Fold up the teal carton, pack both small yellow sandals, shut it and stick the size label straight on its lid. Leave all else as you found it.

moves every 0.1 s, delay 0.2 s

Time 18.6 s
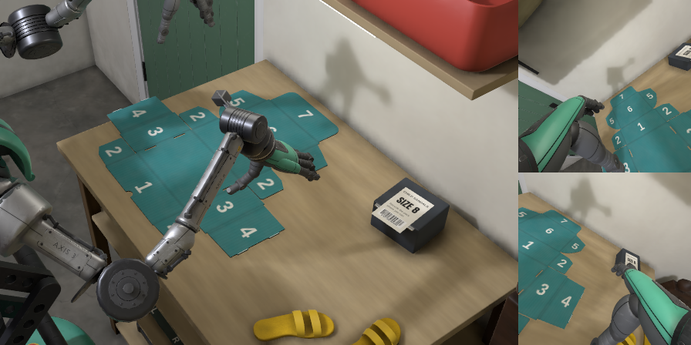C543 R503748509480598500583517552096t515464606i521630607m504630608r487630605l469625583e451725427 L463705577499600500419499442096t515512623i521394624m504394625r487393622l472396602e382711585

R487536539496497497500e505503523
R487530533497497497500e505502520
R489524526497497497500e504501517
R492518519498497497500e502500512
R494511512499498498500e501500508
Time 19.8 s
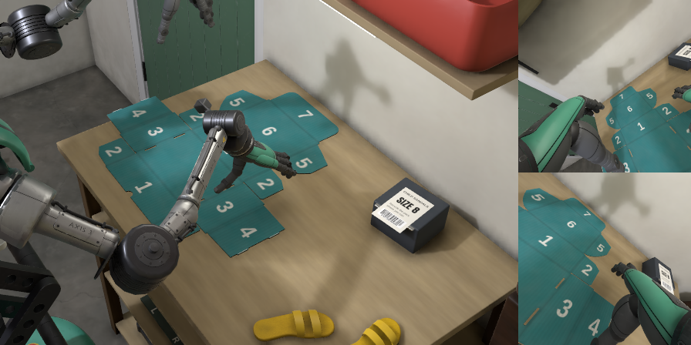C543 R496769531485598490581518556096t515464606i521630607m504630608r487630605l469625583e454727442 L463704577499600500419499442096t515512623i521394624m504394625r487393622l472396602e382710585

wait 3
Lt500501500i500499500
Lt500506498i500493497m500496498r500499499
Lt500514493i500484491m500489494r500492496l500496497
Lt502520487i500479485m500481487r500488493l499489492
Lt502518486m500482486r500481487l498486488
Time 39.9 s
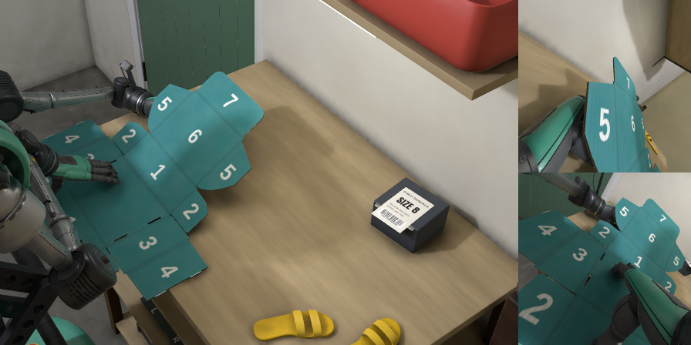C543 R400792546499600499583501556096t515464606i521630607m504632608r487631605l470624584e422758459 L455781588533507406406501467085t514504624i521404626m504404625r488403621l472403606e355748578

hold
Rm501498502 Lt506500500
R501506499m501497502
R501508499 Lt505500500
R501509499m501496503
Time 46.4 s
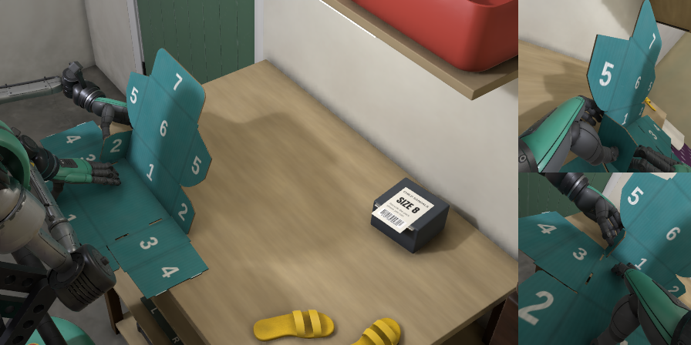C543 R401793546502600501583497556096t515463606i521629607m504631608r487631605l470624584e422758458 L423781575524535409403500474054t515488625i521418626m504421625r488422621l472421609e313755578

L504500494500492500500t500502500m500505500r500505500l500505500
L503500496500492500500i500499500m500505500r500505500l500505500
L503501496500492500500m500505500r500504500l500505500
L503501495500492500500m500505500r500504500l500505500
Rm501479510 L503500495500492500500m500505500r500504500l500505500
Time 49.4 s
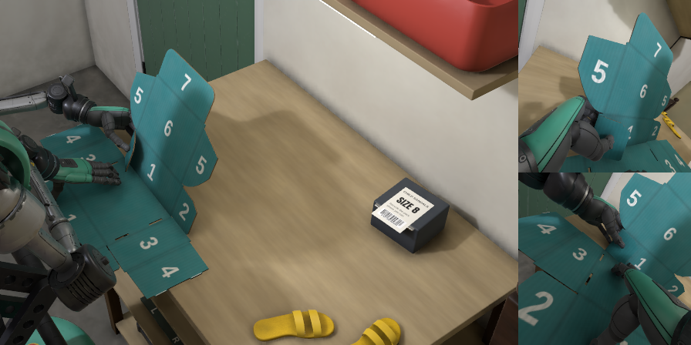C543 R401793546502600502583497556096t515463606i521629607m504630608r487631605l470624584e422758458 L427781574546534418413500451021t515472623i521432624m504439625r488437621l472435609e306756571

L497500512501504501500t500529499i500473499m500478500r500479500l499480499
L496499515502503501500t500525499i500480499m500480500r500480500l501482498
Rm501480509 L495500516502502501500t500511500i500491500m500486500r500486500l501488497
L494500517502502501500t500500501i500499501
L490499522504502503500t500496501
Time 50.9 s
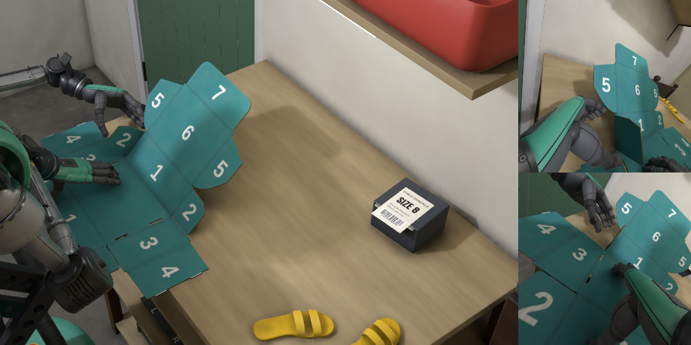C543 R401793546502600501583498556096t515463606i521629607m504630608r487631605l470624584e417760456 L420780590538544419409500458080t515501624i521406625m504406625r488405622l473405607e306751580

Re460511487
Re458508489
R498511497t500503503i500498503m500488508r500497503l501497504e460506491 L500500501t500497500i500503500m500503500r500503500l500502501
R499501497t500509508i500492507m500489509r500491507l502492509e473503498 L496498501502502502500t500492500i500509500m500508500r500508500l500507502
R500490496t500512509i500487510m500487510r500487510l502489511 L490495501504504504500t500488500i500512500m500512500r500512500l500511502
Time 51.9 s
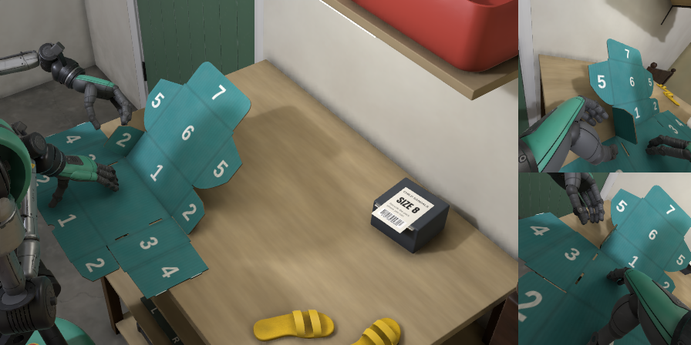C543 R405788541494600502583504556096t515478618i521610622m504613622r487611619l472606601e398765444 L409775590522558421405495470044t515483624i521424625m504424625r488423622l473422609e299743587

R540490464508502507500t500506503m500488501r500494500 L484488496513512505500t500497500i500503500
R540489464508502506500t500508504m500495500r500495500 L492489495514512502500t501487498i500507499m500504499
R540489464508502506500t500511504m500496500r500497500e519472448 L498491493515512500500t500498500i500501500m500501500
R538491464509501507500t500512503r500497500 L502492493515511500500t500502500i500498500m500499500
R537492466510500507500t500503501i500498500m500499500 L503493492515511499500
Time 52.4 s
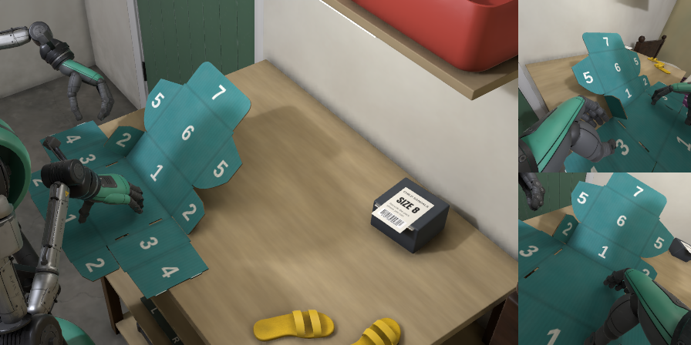C543 R425783523483597516583506555094t515488623i521596625m504598625r488598622l472597606e406756418 L401770589501576436401493489031t516475624i521430625m504428625r488426622l473424609e296734594

R534494469511499508500t500515503i500491501m500495500 L503493492515511499500t500503500
R532495473513498509500t500503501i500499500m500499500 L502493492515511499500
R530497474515498510500t500513501i500496500m500497500 L502493492515511499500
R530497475516498511500t500495498i500505499m500502500e508455472 L502493492515511499500
R529497477515498510500t500496499e507463481 L502494492515510499500
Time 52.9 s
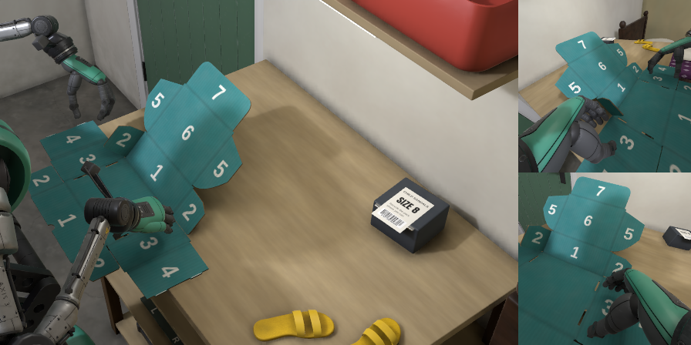C543 R441779508467588535581507559076t515502626i521591626m504594625r488597621l472597606e413732394 L402767586492591459400495507039t515480624i521427625m504426625r488426622l473424609e299731598

R529497478514498509500t500494499i500505500e504474488 L502494492514510499500
R530499478514498509500e494496496 L502494492514510499500
R532500480514498510500e487518504 L501494491515511499500
R533499490515497510500e496530515 L501493491515511499500
R535499504514495510500 L502493492515511499500
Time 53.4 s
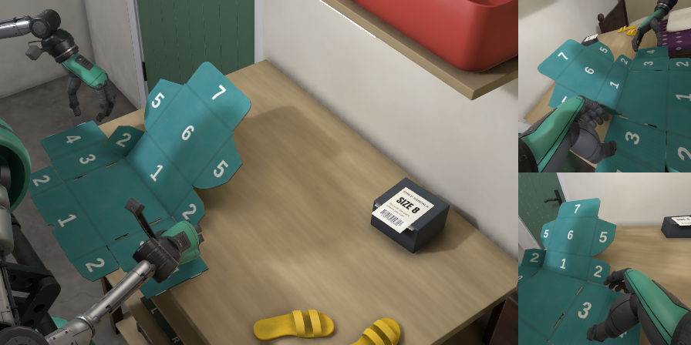C543 R456778498451569553577505564084t515497625i521596626m504596625r488597621l472597606e412724389 L402764583489598486403492524039t515480624i521427625m504426625r488426622l473424609e303729600

R539501518513494509500 L504495492514512499500
R542502528512494509500 L506497492512513500500
R538502534510494508500 L509499491509515501500
R531502537509494507500 L512500491506517501500
R520502534506495505500 L514501491504518501500
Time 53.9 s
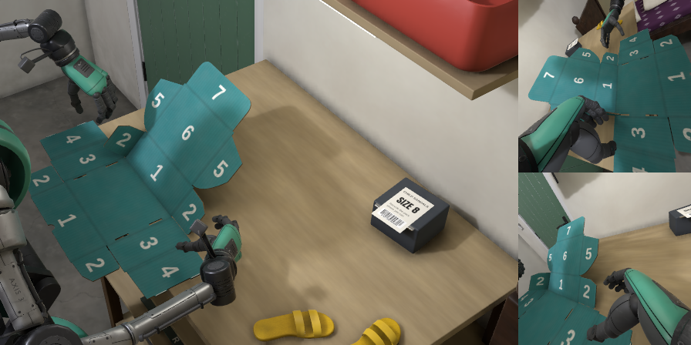C543 R475777507435546560568501573084t515497625i521596626m504596625r488597621l472597606e424742409 L405762579489599512411485543039t515480624i521427625m504426625r488426622l473424609e310731602

R510501527504497503500 L515501491503518502500
R503500515502499502500 L515501491503518502500
R501500505 L515502491503518502500
L514506492503517501500
L512511493503515501500
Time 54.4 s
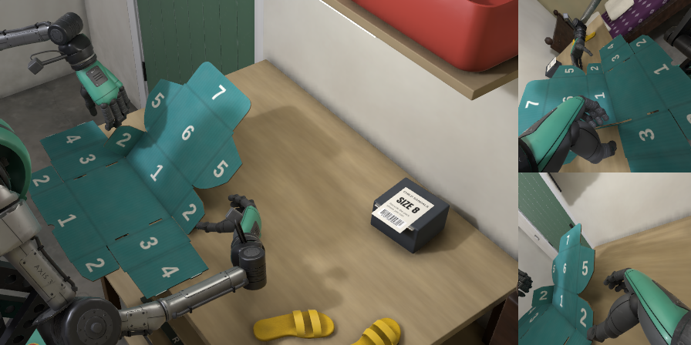C543 R480777518429537560564500577084t515497625i521596626m504596625r488597621l472597606e431747424 L413763575492597521430479568039t515480624i521427625m504426625r488426622l473424609e324734602

L508520495502510501500
L504528498501505500500
L501529499
L500524500
L500517500500500500500
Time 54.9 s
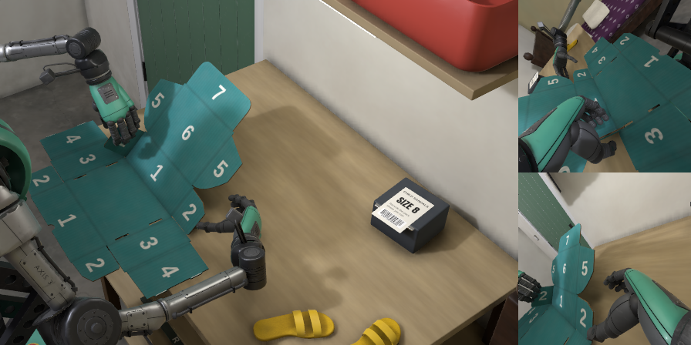C543 R480777518429538560564500577084t515497625i521596626m504596625r488597621l472597606e431747423 L417773573494597525442476578039t515480624i521427625m504426625r488426622l473424609e328737599

L500511500
L500506500
hold
hold
hold
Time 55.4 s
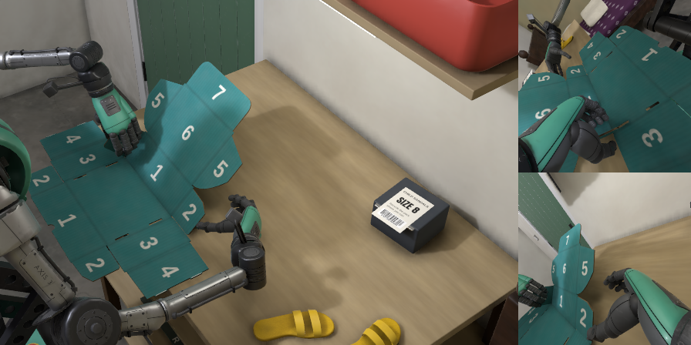C543 R480777518429538560564500577084t515497625i521596626m504596625r488597621l472597606e431747423 L417779573494597525442476578039t515480624i521427625m504426625r488426622l473424609e327739598

hold
hold
L499499500
hold
L499499499
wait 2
Lt500497500i500504500m500495500r500495500l500495500
Lt502482500i501508501m500485501r500483501l503494500
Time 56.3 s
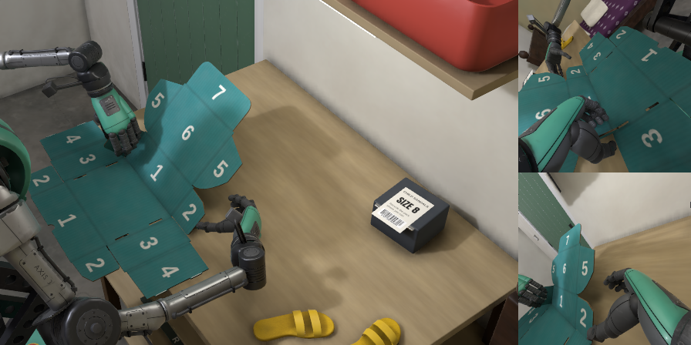C543 R480777518429538560564500577084t515497625i521596626m504596625r488597621l472597606e431747423 L416779573494597525442476578039t515480624i521427625m504426625r488426622l473424609e327739598

Lt502478499i501514498m500482502r500482500l502486497
Lt503478497i500516496m500482501r500482499l501487497
Li499516495m500482499r500487499l499489497
Li499513495m500487498r500491500l499494499
Lt501491497i499514494r500493500l499496499
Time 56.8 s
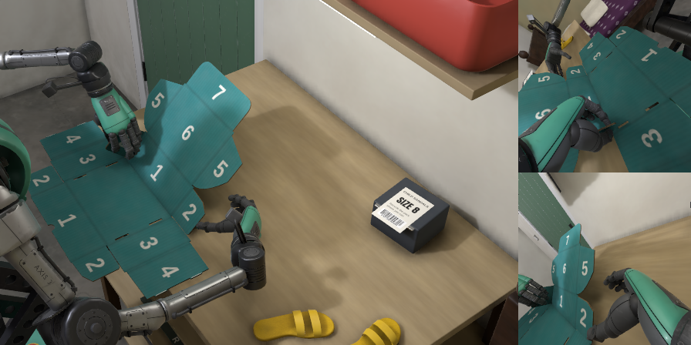C543 R480777518429538560564500577084t515497625i521596626m504596625r488597621l472597606e431747423 L416779573494597525442476578020t518458623i522443623m504404627r488404622l474408607e327739598

Lt501485494i498514493r500494500l499496499
Lt501479491i498513494l499495498
Lt501477490
Lt503475489l499496498
Lt503475488
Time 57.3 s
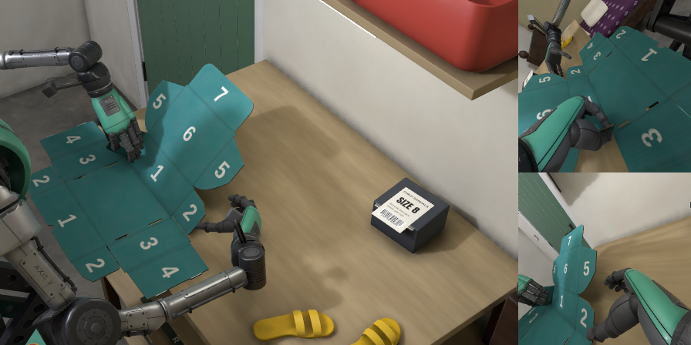C543 R480777518429538560564500577084t515497625i521596626m504596625r488597621l472597606e431747423 L416779573494597525442476578023t516457623i520445623m504394625r488393622l472400604e327739598

hold
L499501499
L497502498
L494505496
L492507494
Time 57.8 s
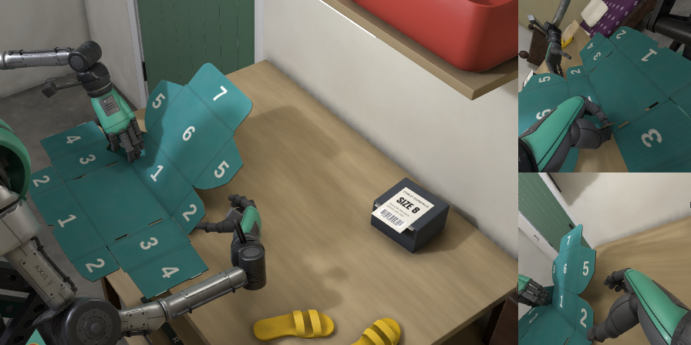C543 R480777518429538560564500577084t515497625i521596626m504596625r488597621l472597606e431747423 L416779573494597525442476578022t516455623i520443623m504394625r488393622l472397603e327739598

L491509493
L492510493
L493511494
L493511495
L494510496
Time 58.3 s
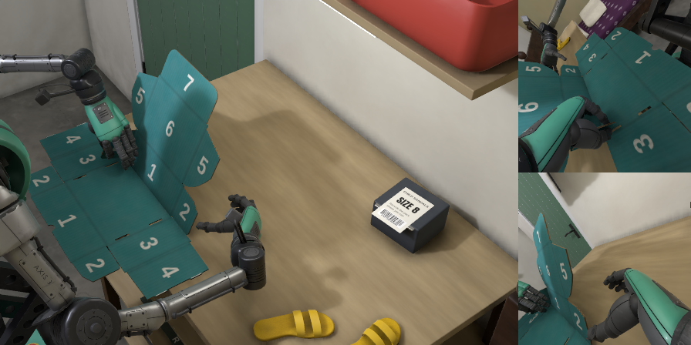C543 R480777518429538560564500577084t515497625i521596626m504596625r488597621l472597606e431747423 L412783569495597525442476578022t517455623i520443623m504394625r488393622l472397603e323739598

L497507497
L499504498
R500500500
hold
hold
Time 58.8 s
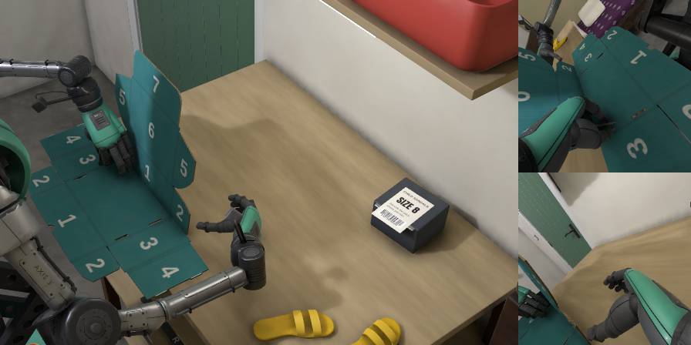C543 R480777518429538560564500577084t515497625i521596626m504596625r488597621l472597606e431747423 L411785568495597525442476578022t517455623i520442623m504394625r488393622l472397603e321740597

L499503499
L499506499
L500507500
L500507500
L500507501t498497498l500499500
L500508501t498495497m500498501
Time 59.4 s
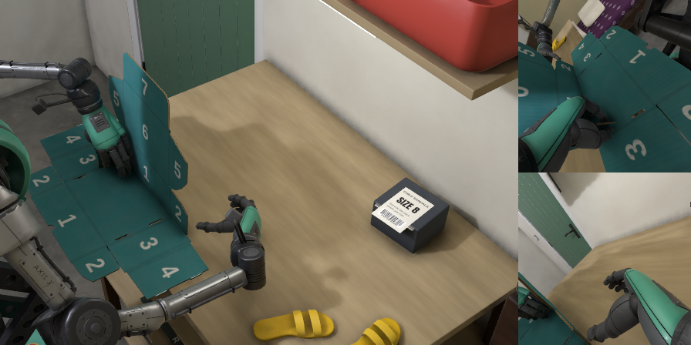C543 R480777518429538560564500577084t515497625i521596626m504596625r488597621l472597606e431747423 L410787568495597525442477578022t518455623i520442623m504395625r488393622l472397603e321740597

L500509501t498495497m500497501l500499499
Lt498490495m500496501
Lt499485494
Lt500483493m500494501l501501501
hold
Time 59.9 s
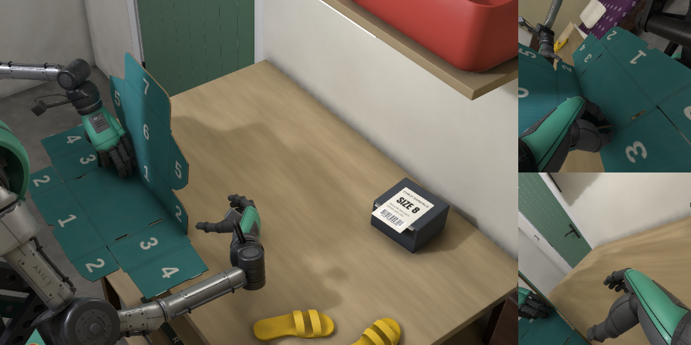C543 R480777518429538560564499577084t515497625i521596626m504596625r488597621l472597606e431747423 L411787568497597524441479578024t516461623i520448622m504396625r488393622l472396602e320740597

L499509502
L499511502501500502500
L499512502500500502500
L499512503500500502500
L499512503500500502500
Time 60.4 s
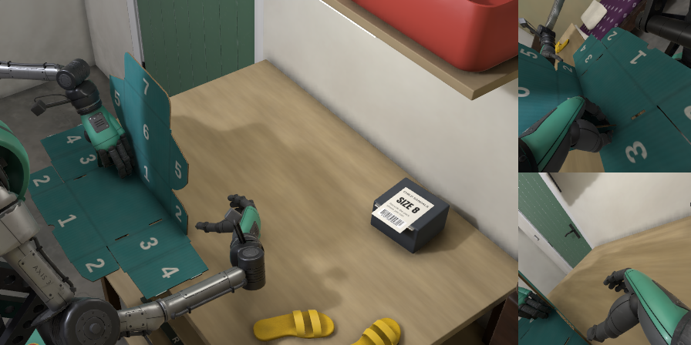C543 R480777518429538560564499577084t515497625i521596626m504596625r488597621l472597606e431747423 L411787568499598522441481579023t516460623i520447622m504397626r488393622l473397603e319740597

L499512503499500502500
L499512503500500502500
hold
hold
hold
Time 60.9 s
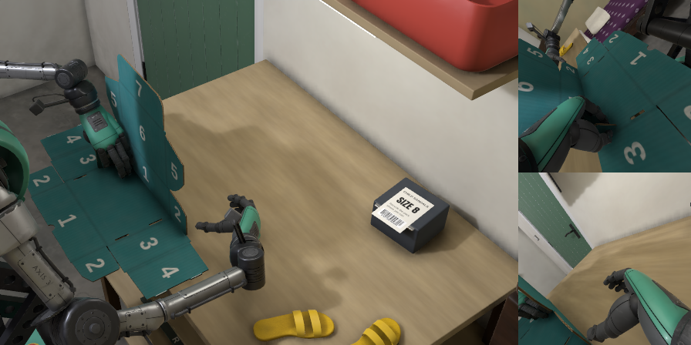C543 R480777518429538560564499577084t515497625i521596626m504596625r488597621l472597606e431747423 L410788568501598518441486579023t516460623i520447622m503396626r488393622l473397603e317740597

hold
L500511502
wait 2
R498501506
R495502513500499500500
R491503521500498501500
R489503525
R489503523501499501500
R492502517501499501500
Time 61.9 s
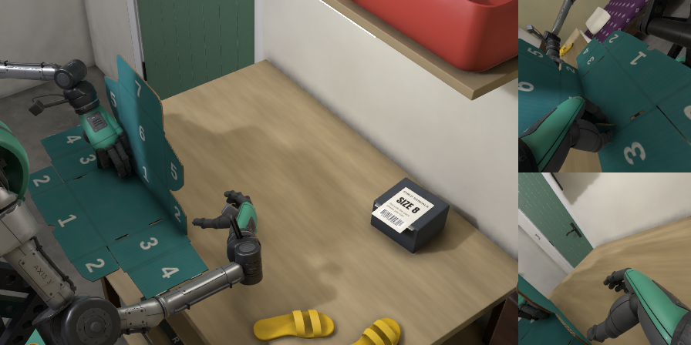C543 R476777524428537559563500578084t515497625i521596626m504596625r488597621l472597606e430748427 L410788568501598518441486579023t516460623i520447622m504397626r488393622l473397603e317740597

R497501510
hold
hold
hold
hold
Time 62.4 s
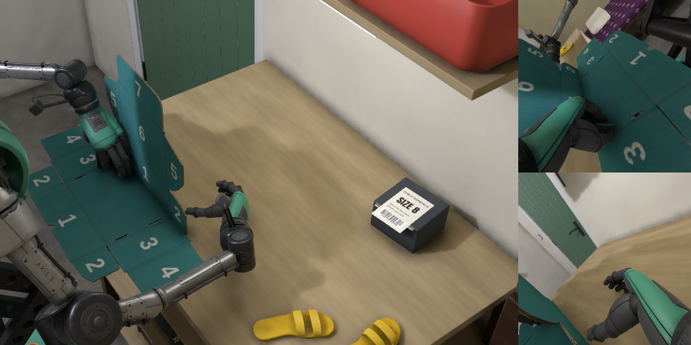C543 R473778529427536558562500578084t515497625i521596626m504596625r488597621l472597606e430750429 L410788568501598518441486579023t516460623i520447622m503397626r488393622l473397603e317740597

hold
R503503501
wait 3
R496500499500496501500t500502500i500497500m500496500r500496500l500498501
R490500497500492502500t500503500i500496500m500495500r500495500l500497501
R485500496500490502500t500503500i500496500m500495500r500495500l501497501
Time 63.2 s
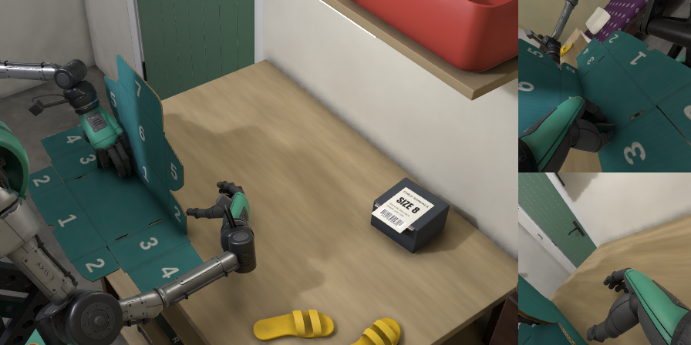C543 R473778529426536557561500579082t515498625i521595626m504595625r488596621l472597606e430750430 L410788568501598518441486579023t516460623i520447622m503396626r488393622l473397603e317740597

R481500495500491501500t500503500i500496500m500495500r500495500l500498501
R476500495500494500500t500503500i500496500m500495500r500495500l500495502e494499487
R472501496t500502500i500496500m500495500r500495500l500490502e489500481
R473501501500502501500t500502500i500496500m500495500r500495500l500493501e484501481
R476501506500506501500t500502500i500496500m500495500r500495500l500496500e483503483 L500511502
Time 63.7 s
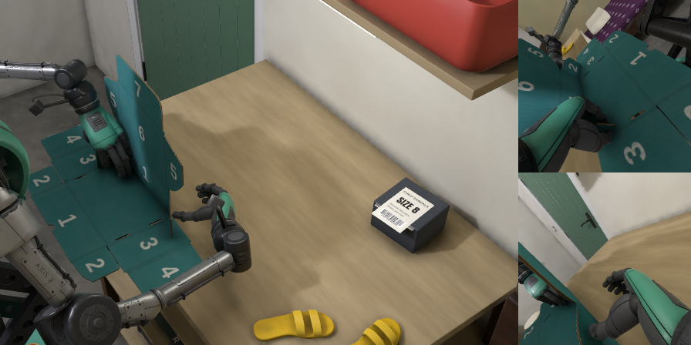C543 R463778526419535547551500586070t515504625i521589626m504587625r488588621l472591609e430749428 L410788568501598518441486579023t517460623i520447622m503397626r488393622l473397603e317740597

R483501509500508500500t500502500i500496500m500495500r500495500l500496500e484502486
R487501510500509500500t501502500i500496500m500495500r500495500 L500512502
R491500510500510500500t500503500i500496500m500495500r500495500l500496500
R491501510500510500500i500495500m500495500r500495500l500496500
R493500508501510500500t501503500i500495500m500495500r500495500l500496500
